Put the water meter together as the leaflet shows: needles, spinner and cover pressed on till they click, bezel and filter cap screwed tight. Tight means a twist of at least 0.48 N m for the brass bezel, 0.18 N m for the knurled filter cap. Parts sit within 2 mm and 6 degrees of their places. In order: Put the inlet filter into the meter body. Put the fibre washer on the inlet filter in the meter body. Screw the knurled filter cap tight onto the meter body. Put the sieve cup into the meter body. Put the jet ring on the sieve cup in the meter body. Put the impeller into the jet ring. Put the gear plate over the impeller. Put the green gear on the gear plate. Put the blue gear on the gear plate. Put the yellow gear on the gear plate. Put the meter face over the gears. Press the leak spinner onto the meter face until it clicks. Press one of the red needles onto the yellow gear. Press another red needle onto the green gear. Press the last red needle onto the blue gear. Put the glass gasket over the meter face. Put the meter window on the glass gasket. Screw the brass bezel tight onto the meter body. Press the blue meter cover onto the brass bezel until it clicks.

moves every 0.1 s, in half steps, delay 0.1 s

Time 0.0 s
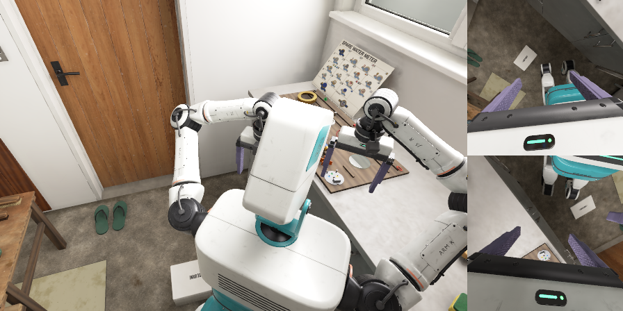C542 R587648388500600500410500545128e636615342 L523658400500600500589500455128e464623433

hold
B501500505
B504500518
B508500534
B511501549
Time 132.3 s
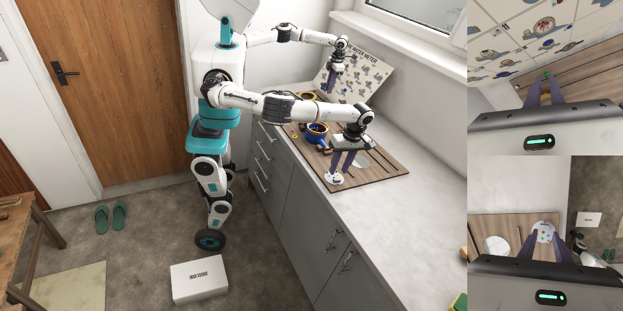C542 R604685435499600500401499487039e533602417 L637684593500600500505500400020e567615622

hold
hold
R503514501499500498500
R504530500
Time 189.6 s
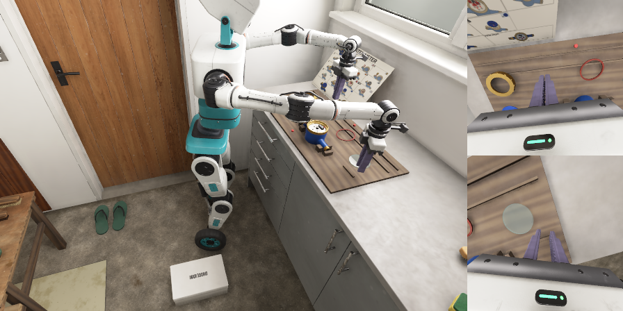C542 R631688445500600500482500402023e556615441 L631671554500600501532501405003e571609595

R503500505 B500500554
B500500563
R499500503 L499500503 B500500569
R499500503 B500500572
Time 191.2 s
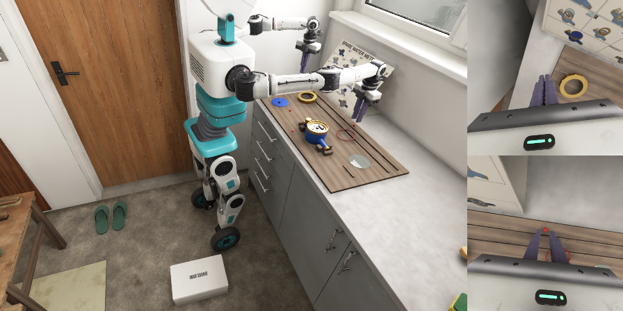C542 R656688530500600500531500405023e592616491 L604671625499600500573501432003e530609633

hold
hold
R499512498500502500500
R499524498
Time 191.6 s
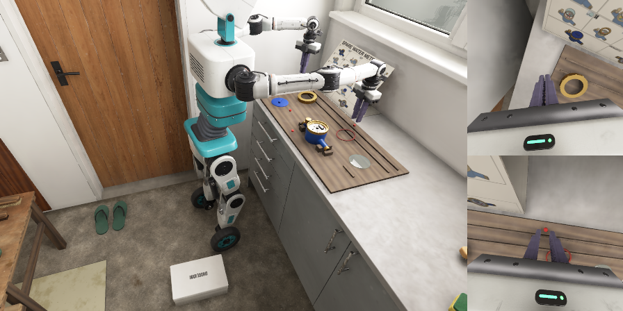C542 R656688530500600500531500405023e592616491 L604671625499600500574501432003e530609633

R499534498500502500500
R499534498500502500500
R501524497
R499512498500502500500
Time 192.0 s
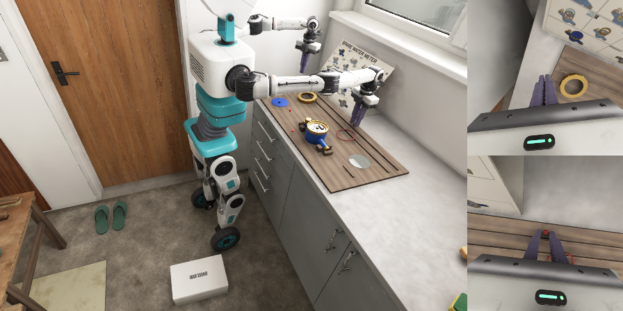C542 R656695529500600500529500404023e592618490 L604671625499600500574501432003e530609633

R500504500
hold
hold
R500500500500500500484
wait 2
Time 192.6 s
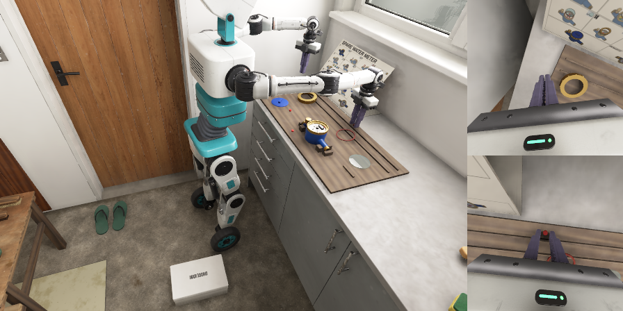C542 R656696529500600500528500404023e592619490 L604671625499600500574501432003e530609633

hold
hold
hold
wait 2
R497484499
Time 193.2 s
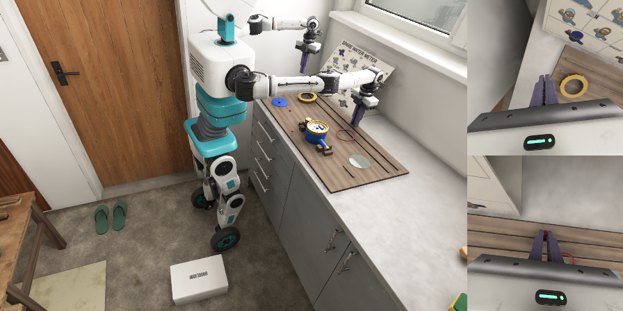C542 R656696529500600500528500404011e592619490 L604671625499600500574501432003e530609633

R492466498500504500500
R468452487500514500500
R442448476500524500500
R419448466501536502500
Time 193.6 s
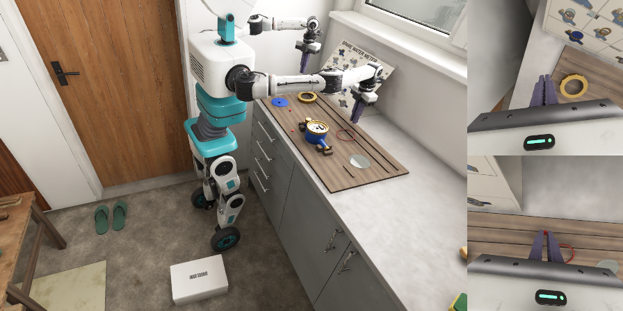C542 R651688528501600499521499402011e592615484 L604671625499600500574501432003e530609633

R400454461502546504500
R391456456501554502500
R388458455499558503500
R387460454500558504500e458480416
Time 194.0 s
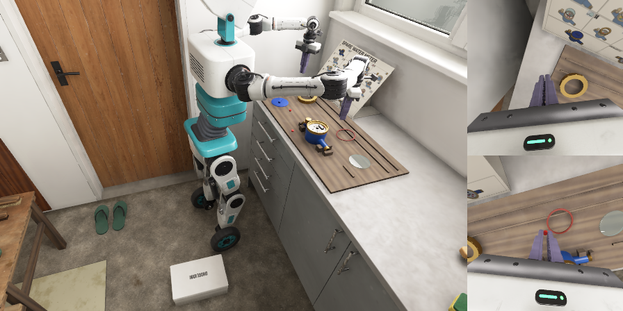C542 R630678519502600500486501401011e586606460 L604671625499600500574501432003e530609633

R388466455500558504500e454486422
R388472455500552504500e455500429
R393480457500542504500e456510435
R417492467500530504500e466512453
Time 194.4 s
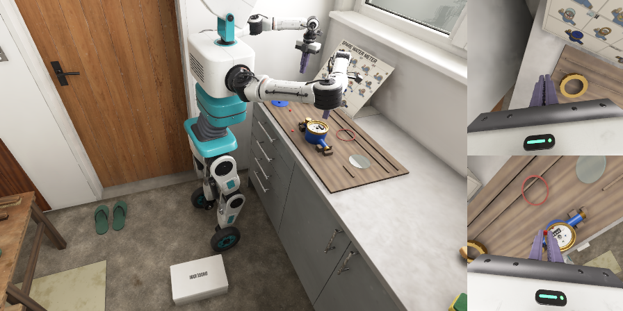C542 R606671509501600501448501414011e576604442 L604671625499600500574501432003e530609633

R446506479497518504500e480508475
R475510491497508504500
R492504498
hold
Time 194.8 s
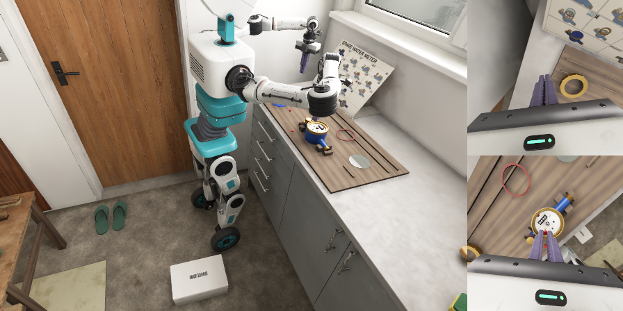C542 R596671506500600500439500421011e571606435 L604671625499600500574501432003e530610633

hold
R500512500
R500522500
R502526499
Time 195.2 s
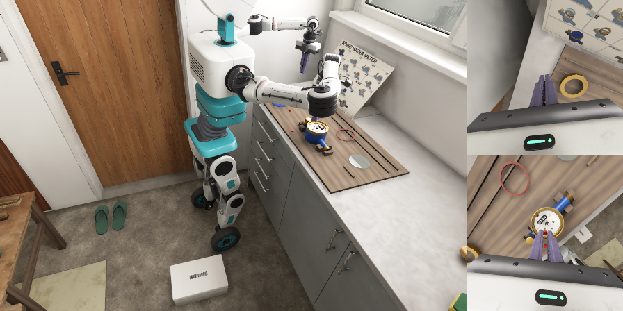C542 R596673506499600500439499421011e571606435 L604671625499600500574501432003e530609633

R502524499
R500522500
R500518500501500497500
R500514500
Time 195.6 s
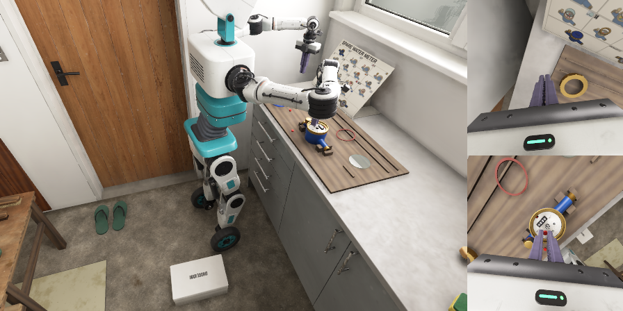C542 R596678505500600500439500421011e571608435 L604671625499600500574501432003e530609633

R500512500
R500508500
R500504500
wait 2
R500508500
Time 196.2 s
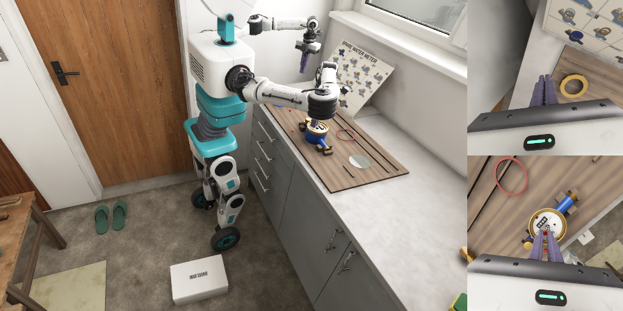C542 R596680506501600500439501421011e571609435 L604671625499600500574501432003e530609633

R500512500
R500514500
R500518500
R500518500
R499522498
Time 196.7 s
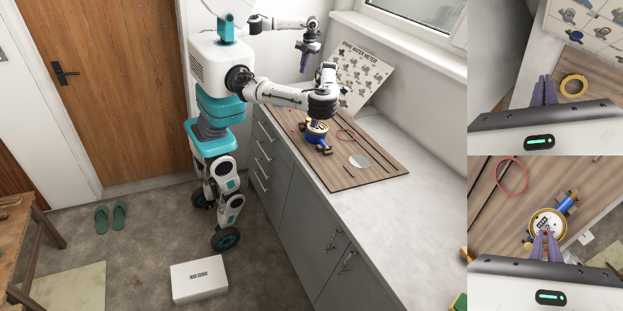C542 R596680506501600500439501421011e571609435 L604671625500600500574501432003e530609633

hold
hold
R499516498
R499510498
R499506498
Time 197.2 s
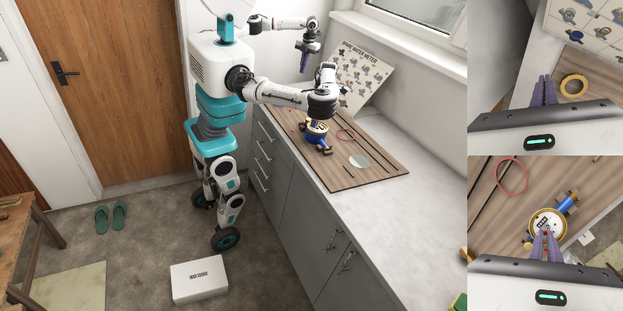C542 R596680506502600500439501421011e571609435 L604671625500600500574501432003e530610633

R500502500
hold
hold
R500502500501500502510
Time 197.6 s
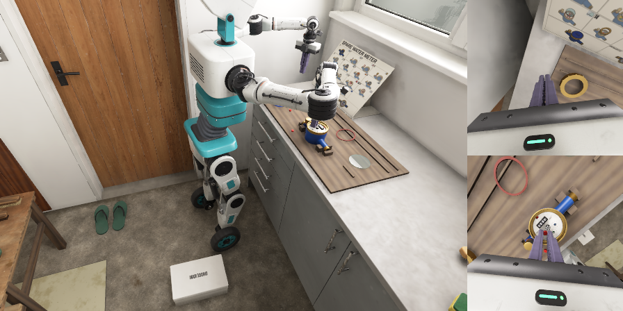C542 R596680506501600500439500421011e571609435 L604671625499600500574501432003e530610633

R500502500501500502504
hold
hold
hold
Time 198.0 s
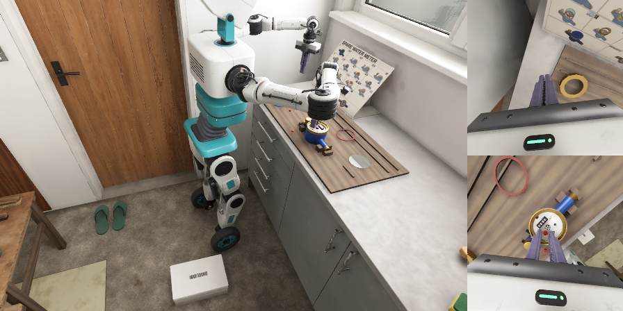C542 R596680506500600500439500421021e571609435 L604671625499600500574501432003e530609633

hold
R500492500
R499474498
R481466510500486500508
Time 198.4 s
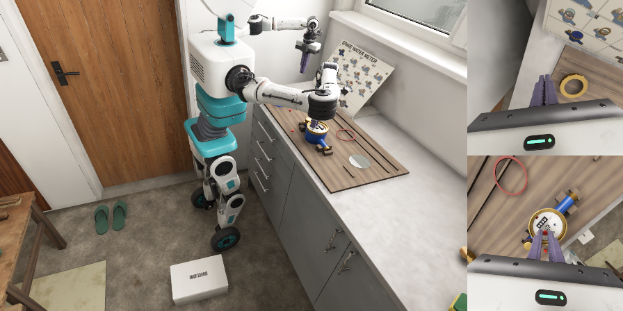C542 R596680506500600500439500421015e571609435 L604671625499600500574501432003e530609633

R446472531499462498500
R420488545499438498500e515476524
R411508550500420500500e522476536
R426532539499420503500
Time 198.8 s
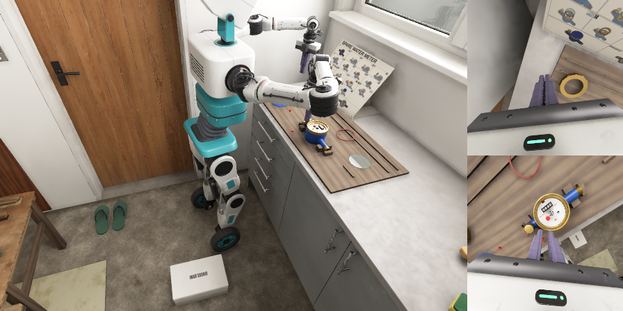C542 R586674511501600500462500408018e572606437 L604671625499600500574501432003e530609633

R459554522499434503500
R486560508501454502500
R496552502503470501500
R500534500502484499500
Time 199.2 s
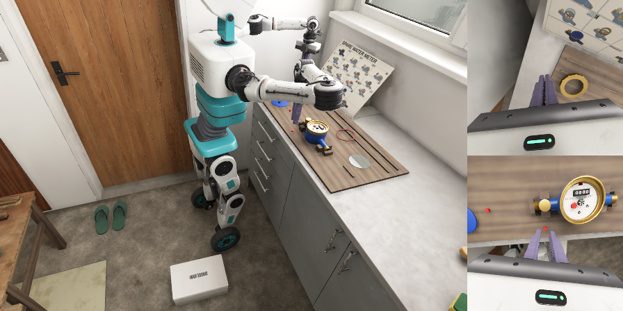C542 R576684517500600499510499401023e577606443 L604671625499600500574501432003e530609633

R500514500500494500500
hold
hold
hold
